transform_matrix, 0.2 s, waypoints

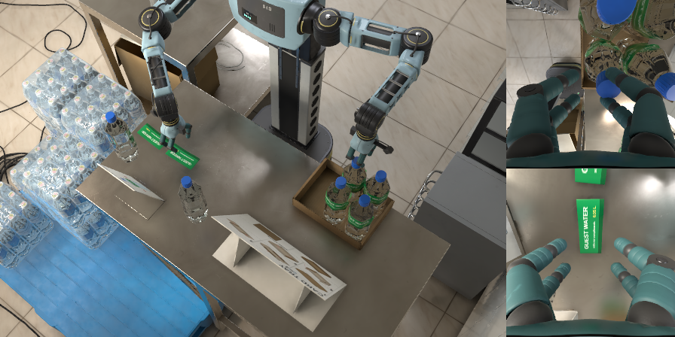R 544 -66 122, 0 0 -100, -100 -2 0, 56, tips 18 -36 131, 19 36 131, -19 36 131, -19 -36 131. L 308 528 275, -1 0 -100, 100 -1 -1, 31, tips 21 25 132, 19 -22 130, -19 -22 131, -19 21 131. Base. Camera 1164 836 1840, -35 -31 -88, -59 80 -5
right matrix: 0.020 -1.000 0.000 0.544 -1.000 -0.020 -0.003 -0.066 0.003 0.000 -1.000 0.122; gripper: 0.056; thumb: 0.018 -0.036 0.131; index: 0.019 0.036 0.131; middle: -0.019 0.036 0.131; ring: -0.019 -0.036 0.131
left matrix: 0.010 1.000 -0.014 0.308 1.000 -0.010 -0.005 0.528 -0.005 -0.014 -1.000 0.275; gripper: 0.031; thumb: 0.021 0.025 0.132; index: 0.019 -0.022 0.130; middle: -0.019 -0.022 0.131; ring: -0.019 0.021 0.131
base: 0.000 0.000 0.000

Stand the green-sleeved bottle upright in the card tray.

right matrix: 0.020 -1.000 0.000 0.544 -1.000 -0.020 -0.002 -0.067 0.002 0.000 -1.000 0.122
left matrix: 0.010 1.000 -0.010 0.307 0.998 -0.009 0.070 0.525 0.069 -0.010 -0.998 0.271; gripper: 0.027; thumb: 0.019 0.022 0.130; ring: -0.019 0.022 0.131
